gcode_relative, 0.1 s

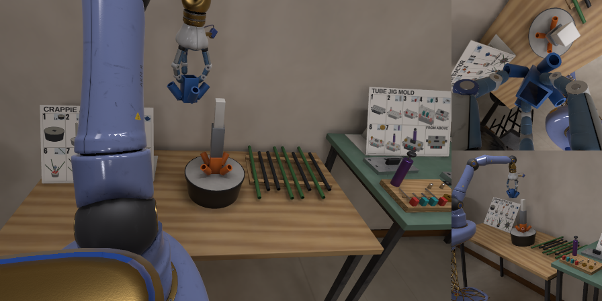R 565 -134 467, 13 8 -99, -97 -22 -15, 53, tips 0 -41 146, 28 16 147, -27 15 147. Base. Camera -218 -76 704, 82 -21 -53, -19 -98 8

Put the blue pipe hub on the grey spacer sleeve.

G91 G1 X3.2 Y-23.5 Z7.1 A-0.9 B-0.6 C-4.6 S37.5
